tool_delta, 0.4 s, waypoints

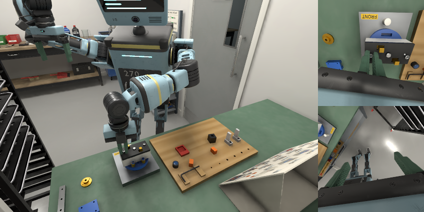R -428 194 693, 0 100 0, -98 0 19, 110. L -140 488 459, 0 100 0, 97 0 24, 9. Base. Camera 603, 0 53 85, 100 0 0

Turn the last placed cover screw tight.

R500500500 L500500500501501595492 B500500500
